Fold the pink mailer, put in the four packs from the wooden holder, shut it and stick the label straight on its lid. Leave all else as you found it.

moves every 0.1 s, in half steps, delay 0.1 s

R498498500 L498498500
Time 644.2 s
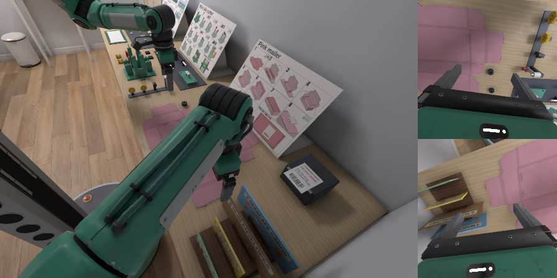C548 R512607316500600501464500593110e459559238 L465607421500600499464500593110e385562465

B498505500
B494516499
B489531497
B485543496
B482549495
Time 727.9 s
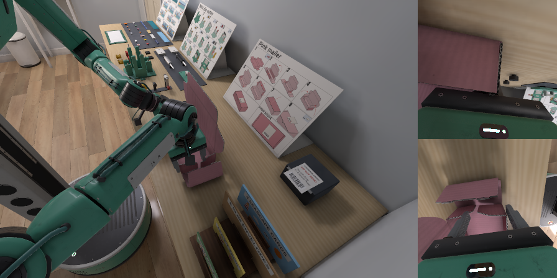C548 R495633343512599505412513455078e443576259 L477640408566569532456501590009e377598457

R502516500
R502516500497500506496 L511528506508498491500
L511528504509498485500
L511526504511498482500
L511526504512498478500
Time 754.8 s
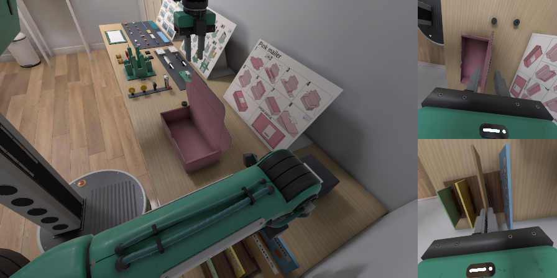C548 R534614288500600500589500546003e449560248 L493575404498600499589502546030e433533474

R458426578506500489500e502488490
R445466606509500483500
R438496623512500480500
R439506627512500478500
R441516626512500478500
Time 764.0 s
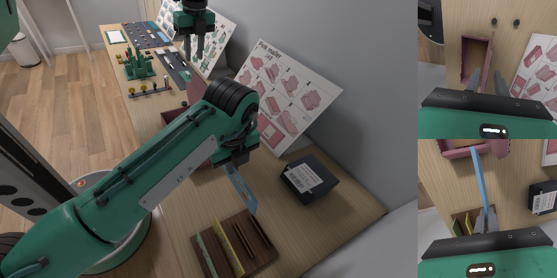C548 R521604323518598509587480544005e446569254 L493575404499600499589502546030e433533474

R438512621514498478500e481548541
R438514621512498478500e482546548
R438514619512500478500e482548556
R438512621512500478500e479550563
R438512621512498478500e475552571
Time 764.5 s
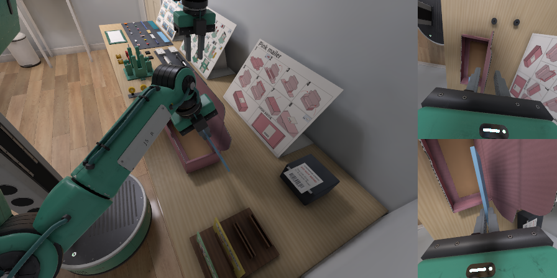C548 R505608355538591519581458541005e440582265 L493575404499600499589502546030e433533473

R439512617512498480500e473548570
R449512593509500483500e475536559
R465506563506500487500e483522542
R480502531
hold
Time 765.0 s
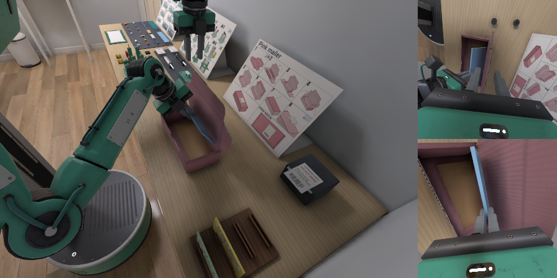C548 R493611379551582526573443537005e433593281 L493575404499600499589502546030e433533473

hold
hold
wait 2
R498500500
R498500498
hold
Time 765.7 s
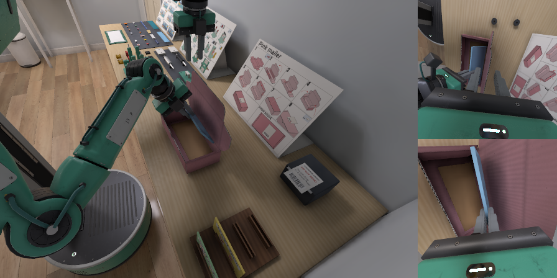C548 R493611379551582526573443537005e433594282 L493575404499600499589502546030e433533473

hold
hold
R496522499503500494500
R494546499506500487500
R494562497509500483500
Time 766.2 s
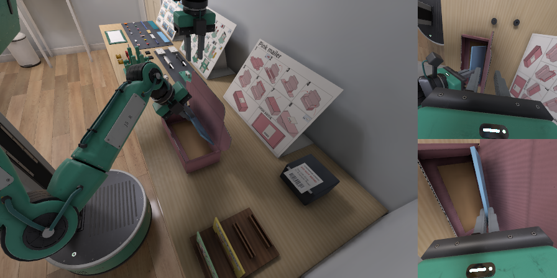C548 R493615379553580527572441536005e431594281 L493575404499600499589502546030e433533473

R492564497509500481500e458508474
R494554497507500485500
R494536499506500491521
R494514499502500500500
R494496499494500509539
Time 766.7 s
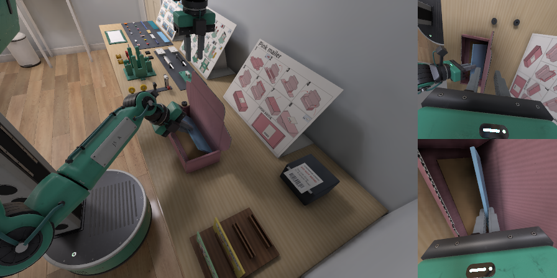C548 R492628378562572532564430532018e421596275 L493575404499600499589502546030e433533473

R494498497483500529500
R492510497475500548505e565490548
R490526496472500558500e569490561
R489536496470500558500e559492567
R485536495473500552500e545492565
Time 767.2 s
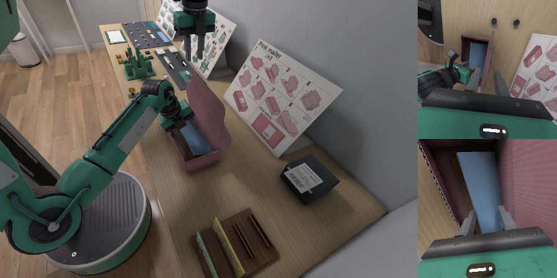C548 R490632377531594516583465542050e431595283 L493575404499600499589502546030e433533473

R483520493478500543500e535490553
R485472493487500526500e529490531
R492426488494500511484e527486511
R503408462e526482480
R515416427498500502500e520476453
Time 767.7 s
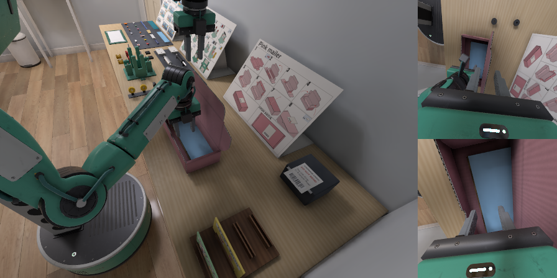C548 R487626375505600503589494545036e440593293 L493575404499600499589502546030e433533473

R526446397497500504500e511474427
R534476378e499472411
R535492370e490470405
R535492370500500502500e488464408
R537490372497500504500
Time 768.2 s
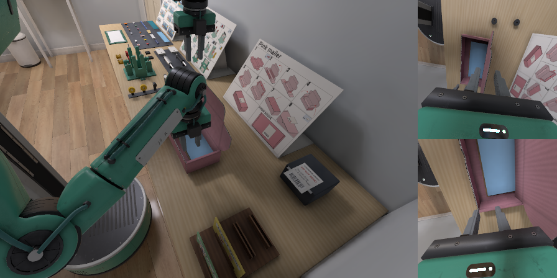C548 R496617345504600502589496546034e441586273 L493575404499600499589502546030e433533473

R536490374
R540492375498502502500
R544494378497500504500
R550496379
R555496382
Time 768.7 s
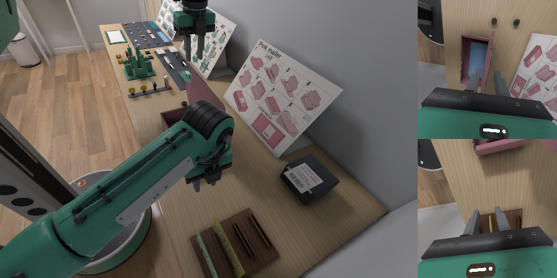C548 R507615311500600501589499546034e437575252 L493575404499600499589502546030e433533473

R557498384
R554502390e509464473
R539512417498502500500e509476485
R523518451
R507514481
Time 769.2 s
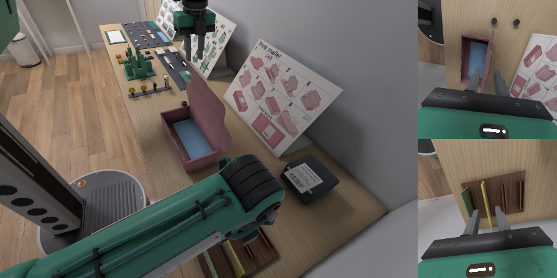C548 R521618283500600500589500545034e437565242 L493575404499600499589502546030e433533474

hold
hold
hold
hold
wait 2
R498496502
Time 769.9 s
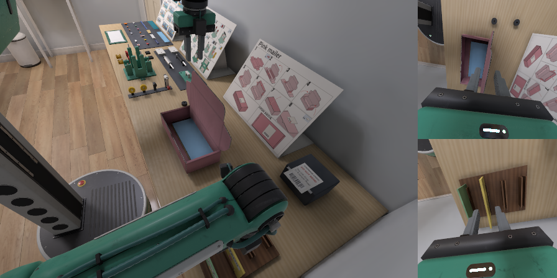C548 R522619282500600500589500545034e437565242 L493575404499600499589502546030e433533474

hold
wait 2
R498510502500498500500
R496524501
R496532501502498500500
R496530501
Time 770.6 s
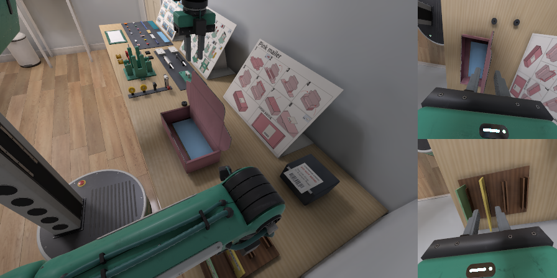C548 R522622283500600500589500546034e437566243 L493575404499600499589502546030e433533473

R496524501
R498516500
R498506500
R498500502
R498498502498500500466
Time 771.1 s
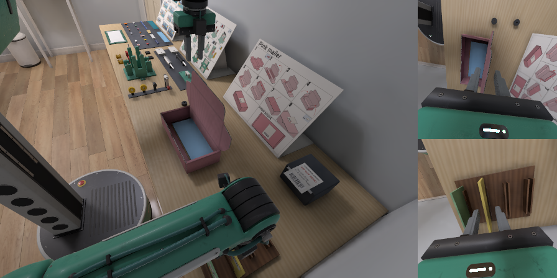C548 R522627282500600501589500546034e436568244 L493575404499600499589502546030e433533474

hold
hold
hold
hold
hold
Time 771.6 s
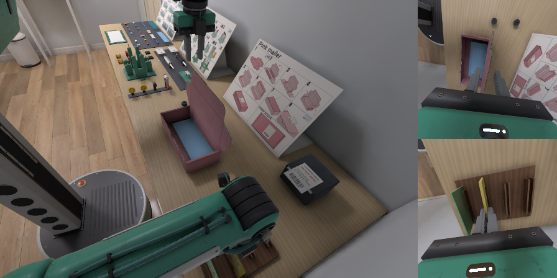C548 R522628282499600500589501546004e436568244 L493575404499600499589502546030e433533474

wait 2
R498454502
R495414507
R482402533502500498500
R464414567503500496500
R451448595504500489500
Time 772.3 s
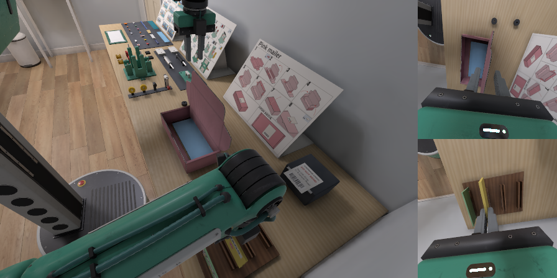C548 R519612287501600501589499546004e437564242 L493575404499600499589502546030e433533474

R447482615509500483500
R452500626512500480500e487542528
R461504629512500478500
R471508633512500478500
R479508632514500478500
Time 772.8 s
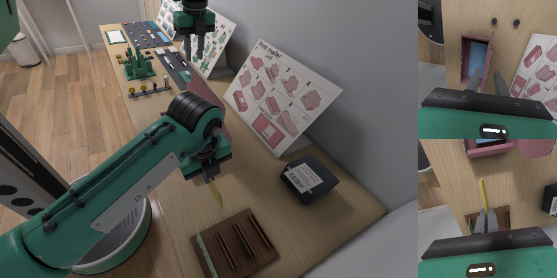C548 R508608319518598509587480545004e434573247 L493575404499600499589502546030e433533473

R480506635512500478500
R479506632512500478500
R479508632512498478500e501546577
R477508632512498478500e498542579
R467510630512500478500e490542581
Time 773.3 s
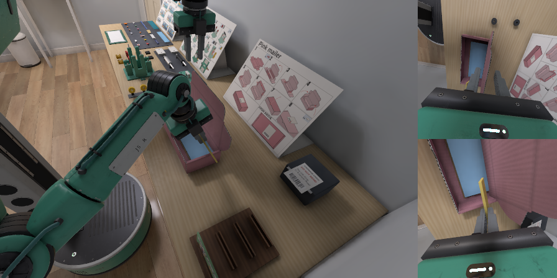C548 R503611354537591519581458542004e434587267 L493575404499600499589502546030e433533473

R460510623512500478500e480540578
R461510595509500481500e479532561
R466506565506500487500e483522542
R480504531e490510521
hold
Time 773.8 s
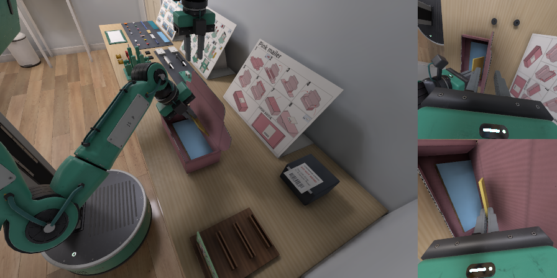C548 R494614380551582526573443538004e429596284 L493575404499600499589502546030e433533473

R498500500
hold
hold
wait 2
R498498498
hold
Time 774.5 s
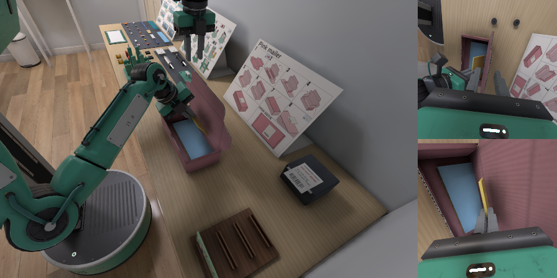C548 R494614380551582526573443538004e429596285 L493575404499600499589502546030e433533473

hold
hold
R496518499503500492500
R494538499506500487500
R492552499509498483500
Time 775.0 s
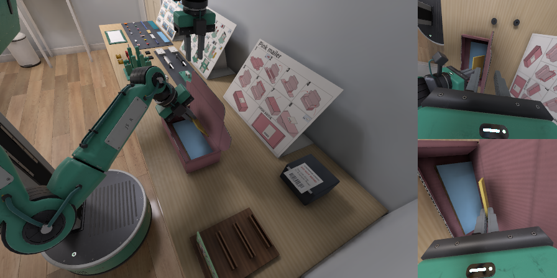C548 R494617380553580527571440537004e427597284 L493575404499600499589502546030e433533473

R492556499509498481500
R492548497507500485500e467506482
R494530499506500491522
R498510500500500500500
R500498500494500511531
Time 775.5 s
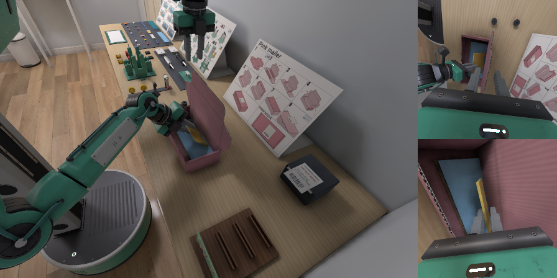C548 R493629380562572533563430533024e418599279 L493575404499600499589502546030e433533473

R500500500485502530500
R496510499475502548505e568490553
R492522499470500558500
R490530496470500558500
R487528496475500552500
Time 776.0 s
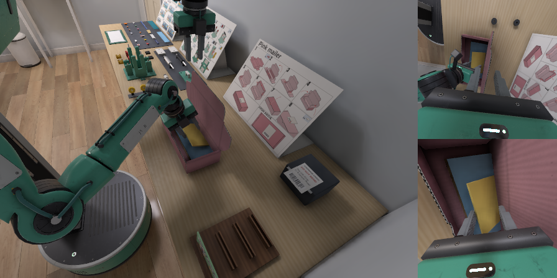C548 R493632379531594516583465543050e429597288 L493575404499600499589502546030e433533473

R481512493478500543500
R477468490485500526500e532486526
R479424482494500511484
R483414448
R487426410500500502500
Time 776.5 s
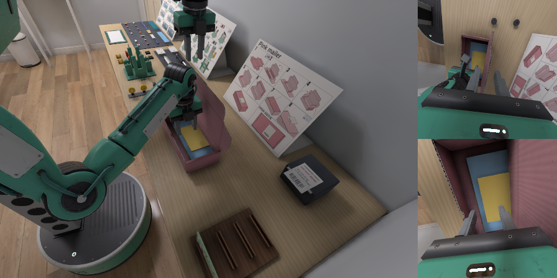C548 R488625376505600503589494546038e438594297 L493575404499600499589502546030e433533473

R499456380497500504500e508470394
R507480365e506456373
R510494362e487458376
R510494362499500504500e473460388
R508494363e470456395
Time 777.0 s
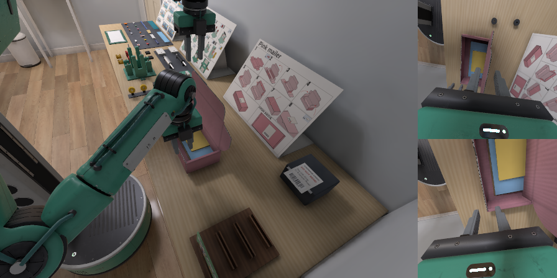C548 R489617342503600502589496546034e437587270 L493575404499600499589502546030e433533473

R509492366498500502500e467448401
R517494367498500502500e471444412
R529494367497500504500
R541498371
R552498377498500502500
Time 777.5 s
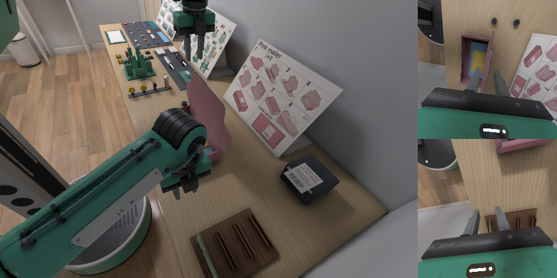C548 R495616306500600501589499546034e428573243 L493575404499600499589502546030e433533473

R558498380
R557500386
R539512416
R521520449
R508514479
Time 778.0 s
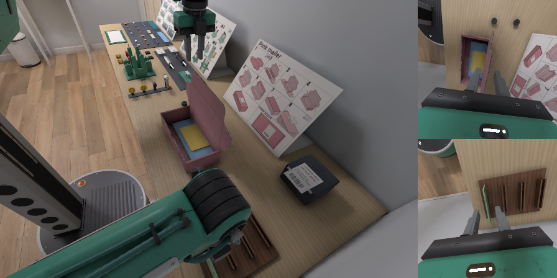C548 R509618278500600501589500546034e426562233 L493575404499600499589502546030e433533474

R501502496
hold
hold
hold
hold
R498512500
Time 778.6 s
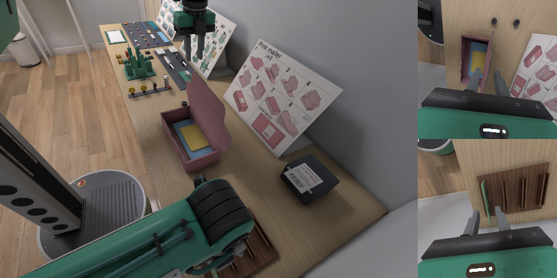C548 R510620276500600500589500546034e426562233 L493575404499600499589502546030e433533474

R498524500498502500500
R498530502
R498530502
R496526501
R496516501
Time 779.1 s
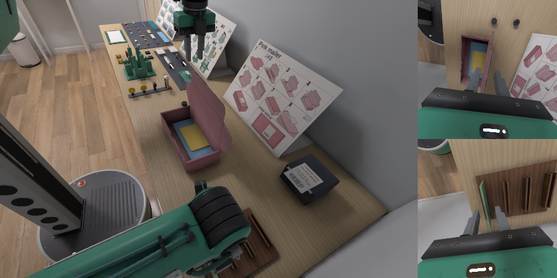C548 R510626276500600500589500546034e426564235 L493575404499600499589502546030e433533473

R498506500
hold
hold
R498496502500500500466
hold
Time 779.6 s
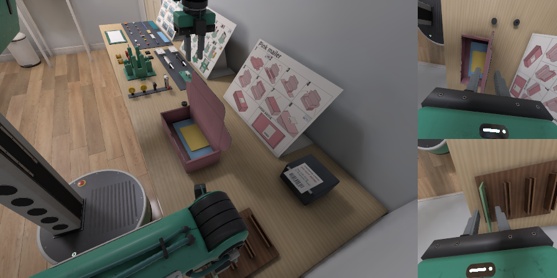C548 R510629276500600500589500546034e425565236 L493575404499600499589502546030e433533474

hold
hold
hold
hold
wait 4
R497454504
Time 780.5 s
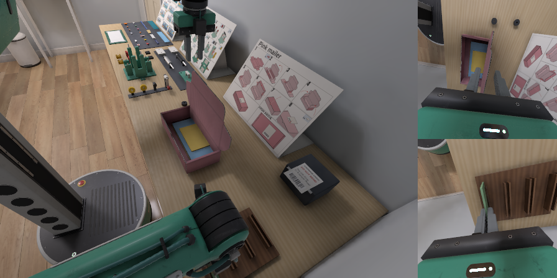C548 R510629276500600500589501546003e426565236 L493575404499600499589502546030e433533473

R494412511
R478406543500500498500
R457430582503500496500e506498501
R448462611506500491500
R450488625509500483500
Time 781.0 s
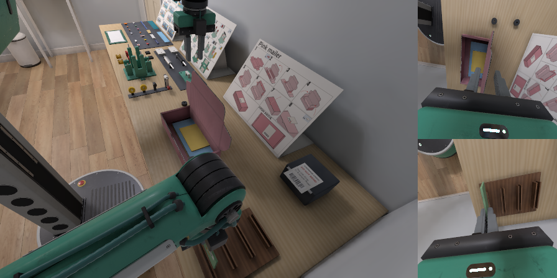C548 R505612285501600500589499546003e427562233 L493575404499600499589502546030e433533474

R464500634512500480500
R484502637514500478500
R500502640514500478500
R506504641512500478500
R506502639512500476500
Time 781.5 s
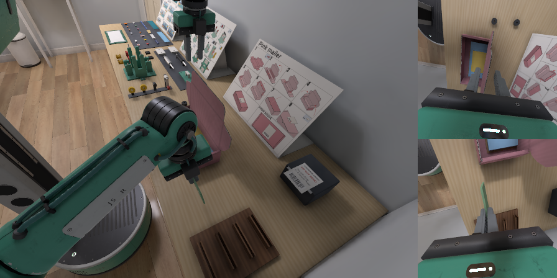C548 R499611320519598510587478544003e427576247 L493575404499600499589502546030e433533473

R504502639512500476500e519550589
R504502639512498478500e518546593
R502504636512498478500e514544596
R488508636512500478500e500542593
R475508630510500477500e489538587
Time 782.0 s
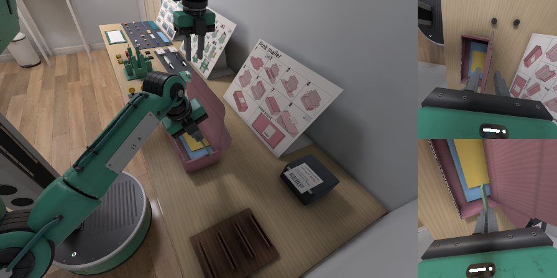C548 R501613361540589521579454540003e431593276 L493575404499600499589502546030e433533473

R468508600509500481500e484530566
R468508565506500487500e483522542
R480506531
hold
hold
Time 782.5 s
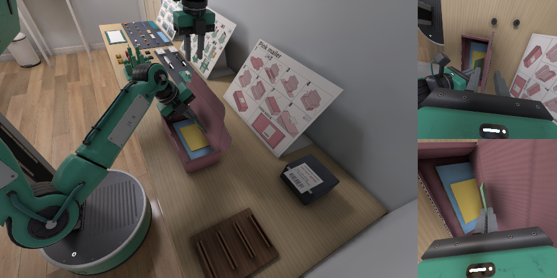C548 R495615381551582526573443537003e428597286 L493575404499600499589502546030e433533473

R498498498
hold
hold
R496498499
R496500497
hold
